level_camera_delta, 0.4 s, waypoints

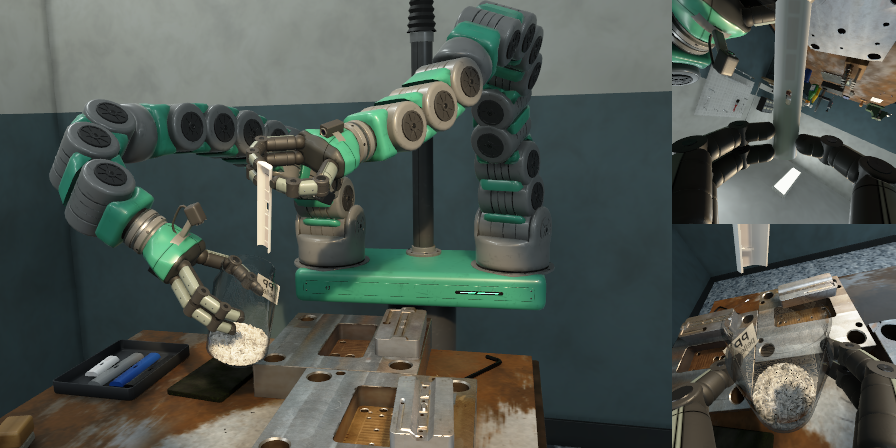R -134 254 830, 79 60 -12, -26 15 -95, 78, tips 0 -51 146, 12 44 147, -12 45 147. L -93 83 783, -71 21 -67, 69 35 -63, 18, tips 0 19 130, 12 -16 130, -12 -16 130. Camera 433, -1 18 98, 100 3 0

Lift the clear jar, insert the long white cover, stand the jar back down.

R500500500500500500485t500518499i500485499m500485499 L484503494493501500485t500490495i500507496m500507496
